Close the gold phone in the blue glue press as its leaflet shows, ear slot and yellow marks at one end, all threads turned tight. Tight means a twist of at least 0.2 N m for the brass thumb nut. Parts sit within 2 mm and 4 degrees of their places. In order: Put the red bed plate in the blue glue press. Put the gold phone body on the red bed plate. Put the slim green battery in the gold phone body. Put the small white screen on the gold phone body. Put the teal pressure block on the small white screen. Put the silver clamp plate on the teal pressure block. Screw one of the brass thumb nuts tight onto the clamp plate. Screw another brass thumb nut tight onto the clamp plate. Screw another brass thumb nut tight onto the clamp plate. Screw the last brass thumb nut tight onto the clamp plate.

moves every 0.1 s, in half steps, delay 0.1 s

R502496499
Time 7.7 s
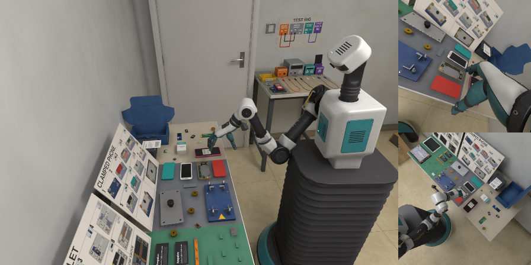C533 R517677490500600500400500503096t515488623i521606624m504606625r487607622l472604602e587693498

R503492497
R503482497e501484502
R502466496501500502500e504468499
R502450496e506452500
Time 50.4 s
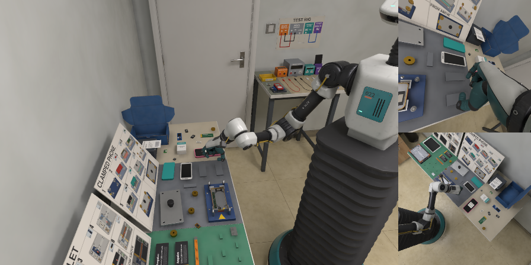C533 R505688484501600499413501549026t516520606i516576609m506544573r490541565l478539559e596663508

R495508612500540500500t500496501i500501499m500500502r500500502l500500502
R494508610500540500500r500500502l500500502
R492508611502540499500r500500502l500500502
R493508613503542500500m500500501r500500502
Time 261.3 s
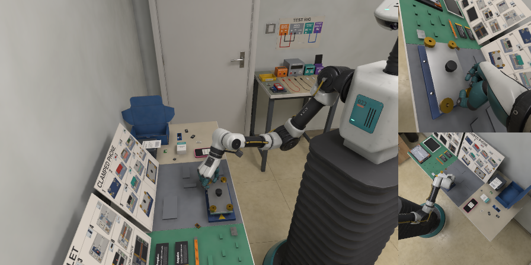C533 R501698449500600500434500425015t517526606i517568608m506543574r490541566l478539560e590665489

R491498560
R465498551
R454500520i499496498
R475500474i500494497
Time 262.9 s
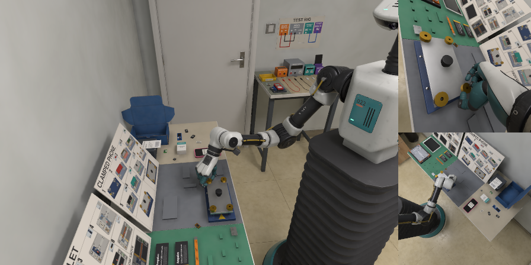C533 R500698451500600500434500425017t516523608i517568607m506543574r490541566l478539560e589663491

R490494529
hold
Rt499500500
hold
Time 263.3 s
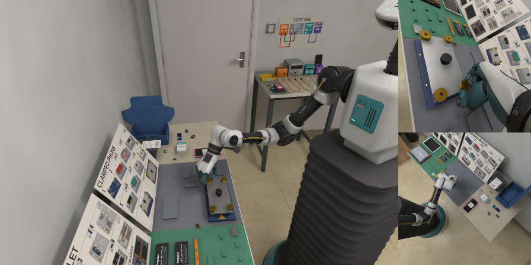C533 R499697454500600500434500425016t518525606i517569607m506543574r490541566l478539560e589663495

hold
hold
R500496500
Rt501506500i501494500
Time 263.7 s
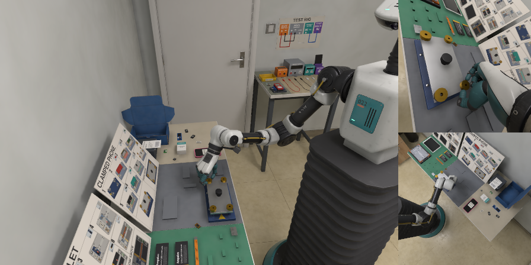C533 R499697454500600500434500425016t517525606i517569607m506543574r490541566l478539560e589663495

Rt501508500i501496500
R502496499t501509497i501492496m500500498r500500498l501501498
R502496499t502516492i503484491m500500497r500500497
R502496499500506500500t502522488i504479487m500500497r500500497l501500497
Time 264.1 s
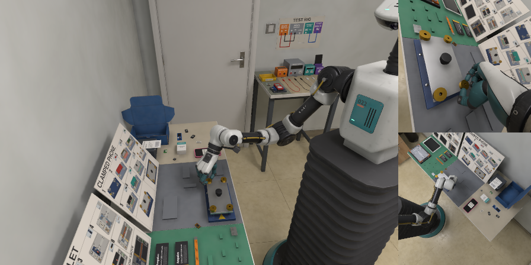C533 R499697455500600500434500425010t517530606i518566607m506543572r490541564l479539558e588662495

R503496497500530500500m500500497r500500497l501500497
R505496496500558500500t502523487i504477486m500500497r500500497
R505496496501576502500m500500497r500500497l500500498
R503496497501582502500t506523487i504476486m500500497r500500497l500500498
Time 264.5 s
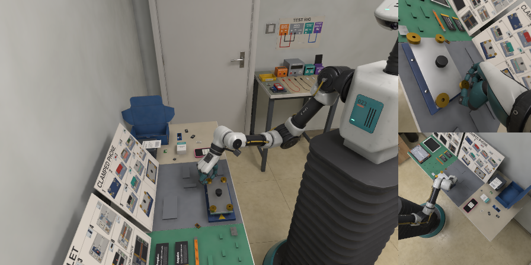C533 R499697454501600500414500449010t513530606i518567608m506543568r490540560l479539555e594666489

R502496499501580502500
R503498497500580500500t509524486m500500497r500501498l500501498
R503498497500582500500
R503498495503576500500
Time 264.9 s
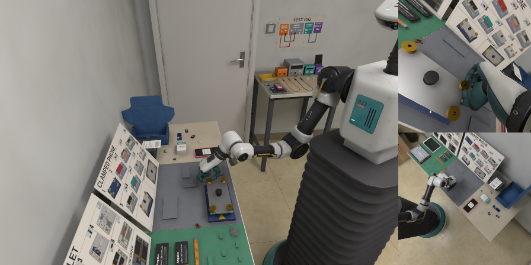C533 R499697454500600499400500493010t510530607i518566608m506543565r490541558l479540553e598669479

R503498497503552500500t512524485i504478486m500501498r499501499l500501499
R504498499
hold
R503498497t514524485m500501499r500501499l500501499
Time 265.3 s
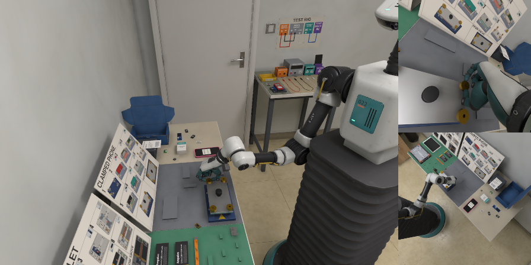C533 R499697454500600500402500522010t509530607i520566608m506544563r490542557l478541552e598669469

hold
Rt508513494i500487494
Rt499500500i500499500m500499501r500499501l500499501
Rt500498500i500502500
Rt499495500i500504500
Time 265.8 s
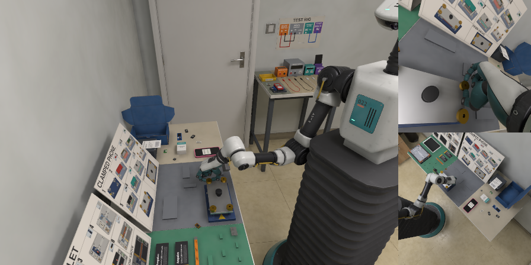C533 R499697454500600500402500522010t509530607i520566608m506545563r490542556l478542551e598669468

Rt500494501i500505500
Rt500496500
Rt504498500i499501500m500499505r500499502l501500502
Rt506499500i498500500m500500506r500499506l501497503
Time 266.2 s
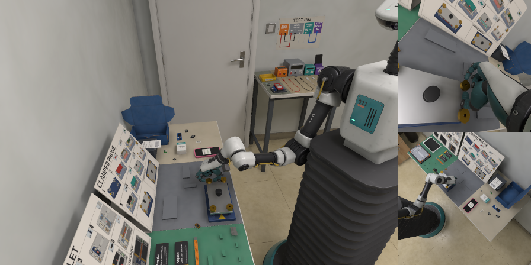C533 R500697454500600500403500523018t509525607i520571608m506544564r490541557l478541552e598669468

Rt506499500i497500500m500500506l501498505
Rt504499499m500500506r500499503l500500503
Rr500500502l500501503
Rm500500503r500500502l500500502
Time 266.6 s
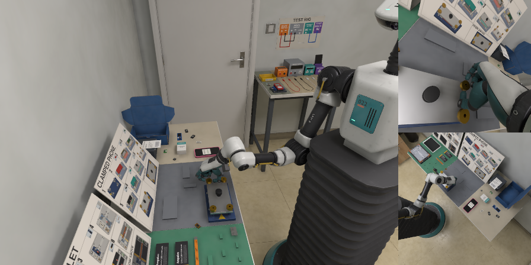C533 R500697454500600500403500523019t516523606i517571608m506543572r490540563l478539557e598669468

Rt501500500r500500502
R502496499500494500500r500500502l501500501
R501498504500460500500l501500501
R501498507500424500500
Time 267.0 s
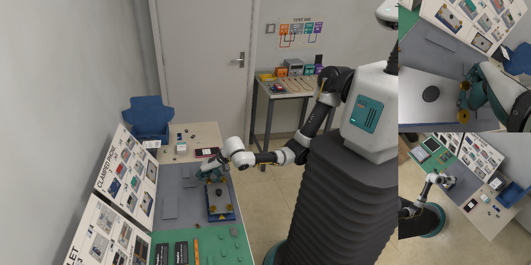C533 R499697454500600500401500514019t517523606i517571608m506543574r490540566l479539559e598669470

R501498507500400500500
R500496500497392500500
R500496497497390500500
R499496496497398500500t501506500i501494500
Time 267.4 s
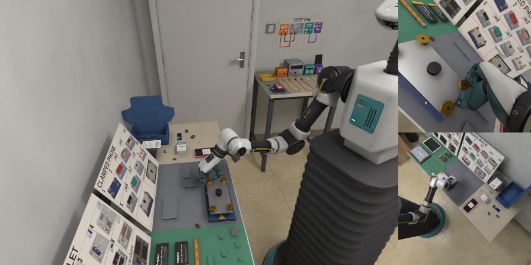C533 R499697455500600500415501447019t517523606i517571608m506544574r490540566l479539559e593666490

R500494497498434501500t501512500i501488500
R502496499498470501500i501488500
R503496497t500503500i500499499
Rt500505496i502490493m500500499r500500499l500500499
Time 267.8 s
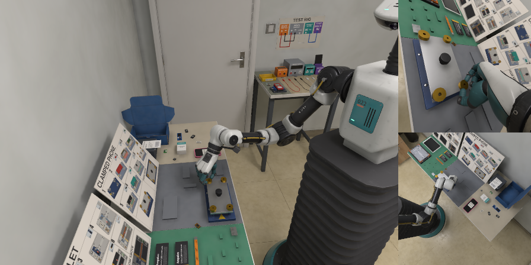C533 R499697455500600500434500425011t517529608i517566610m506543574r490540566l479539559e589662495

Rt501515491i504482487m500500497r500500497l500500497
R503498497500504500500t502521488i505476484
R506496498500530500500i505477485m500500497r500500497l501500497
R506496498500558500500t503524487i505475484m500500497r500500497
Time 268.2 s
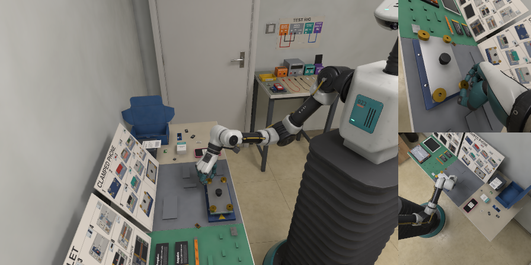C533 R499697455500600500432500426011t517529606i518565608m506544571r490540563l479539557e589663495

R506496498500576500500m500500497r500500497l501501498
R506496498500580500500m500500497r500500497l500500498
R506498498501582502500
R504498499503582500500t511524487i503475484m500500497r500501497l500500498
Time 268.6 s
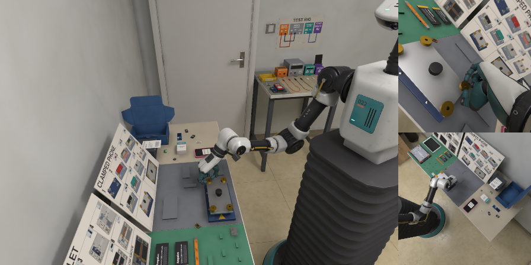C533 R499697454500600499404500473009t508530606i520565608m506544567r490540559l479539554e597668482

R504498499502584499500
R503498500502578499500t516524486m500500497
R504498502501554502500t518524485m500501498r499501499l500501499
R505498503501528502500
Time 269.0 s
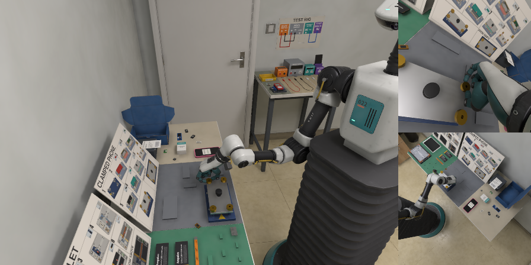C533 R499697453501600499401501516008t502531606i520564609m506544564r490541557l479540552e598669471

Rt522524484m500501499r500501499l500501499
hold
hold
Rt512513494i500486492
Rt500499500i500499500
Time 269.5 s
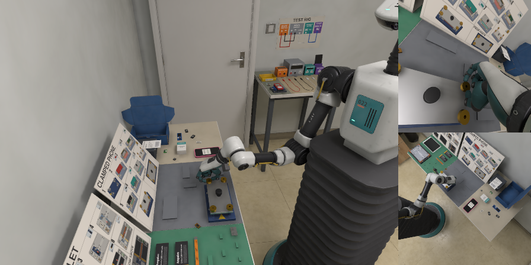C533 R499696453500600499402500521008t502532606i521564609m506545563r490542556l478541551e598669468

Rt499497500i500502500
Rt499495500i500504500
Rt502492501i499508499m500499503r500499502l500499502
Rt509494501i498507499m500499506r500499506l500499503
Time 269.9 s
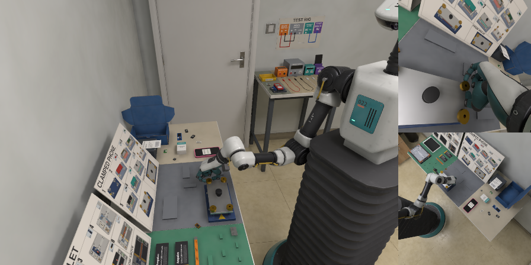C533 R499697454500600500403500522012t502529606i521566609m506545563r490542556l478541551e598669468

Rt511497500i497503499m500500506
Rt510500499i498499499m500500506l501499505
Rt506500499m500500505r500500502
Ri499499500m500499504r500500502l500500504
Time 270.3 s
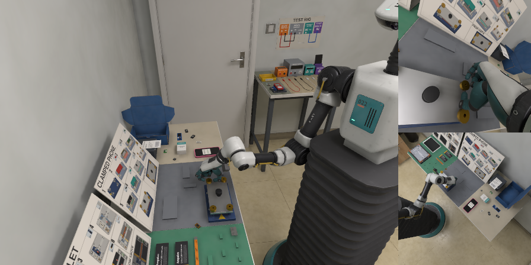C533 R499697454500600500403500523020t514523607i518571608m506544571r490541562l479539556e598669468

Rt502500500r500500502l500500502
Rr500500502
Rm500500501r500500502
R502492499l500500501
R502470499
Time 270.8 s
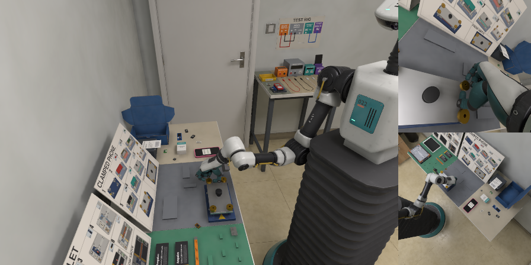C533 R499697454500600500403500523019t516523606i517571608m506543574r490541566l479539559e598669468

R502446499503498503500
R499426498509490511500
R497420497517482520500
R495426497521474532500
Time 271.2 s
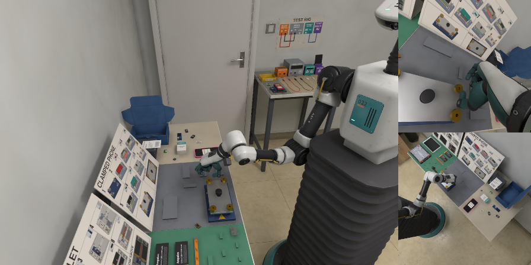C533 R499685454493600505402492517019t516523606i517571608m506543574r490541566l478539560e598669466

R495436497525468539500
R493444498525466545500
R494446500520466546500
R493446501516466550500
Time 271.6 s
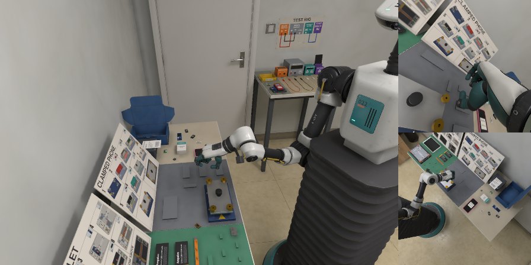C533 R496673454464592515407465493019t516523606i517571608m506543574r490541566l478539560e605671467

R491448502513466549500
R494456502508470543500
R494464502505474537500
R497474500502482527500
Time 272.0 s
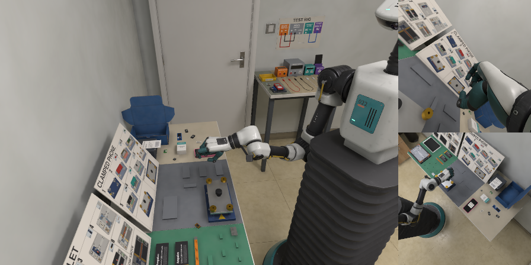C533 R493664455436576511424441472019t516523606i517571608m506543574r490541566l478539560e612672478

R499482498501488517500
R500490497
R500496497500498503500
hold
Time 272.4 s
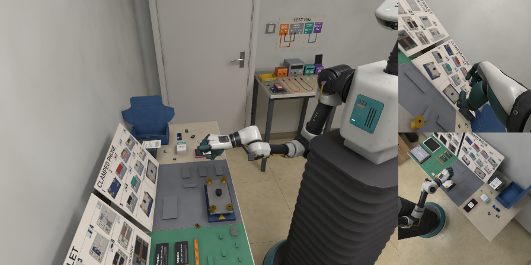C533 R493661455430571508431435468019t516523606i517571608m506543574r490541566l478539560e613672482

hold
hold
hold
hold
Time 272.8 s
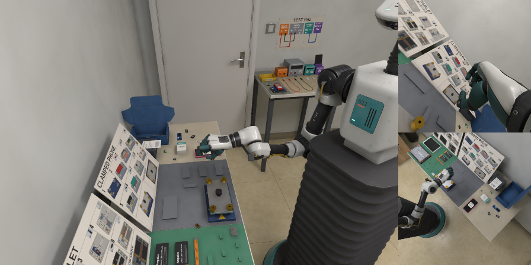C533 R493661455430571508431435468019t516523606i517571608m506543574r490541566l478539560e613672482

hold
hold
hold
hold
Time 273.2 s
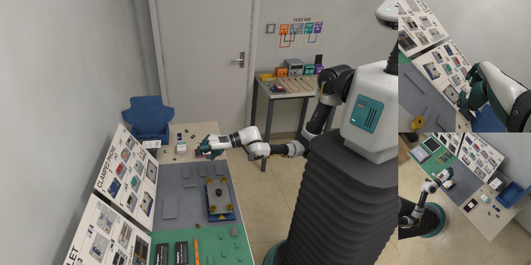C533 R493661455430571508431435468019t516523606i517571608m506543574r490541566l478539560e613672483

done
